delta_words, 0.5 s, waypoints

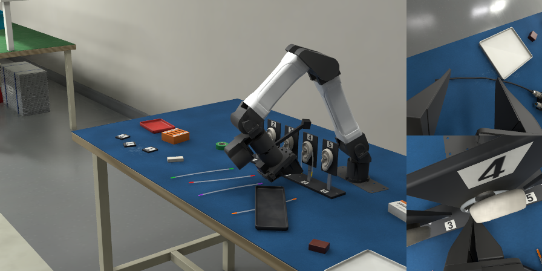R 271 660 1652, 54 80 26, 44 0 -90, 0. L 506 574 967, -72 67 16, 8 -15 99, 75. Camera 699, 0 32 95, 100 1 0

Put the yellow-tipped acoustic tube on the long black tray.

R left 39 up 88 near 24 tipnear 13 ccw 16 tipleft 27
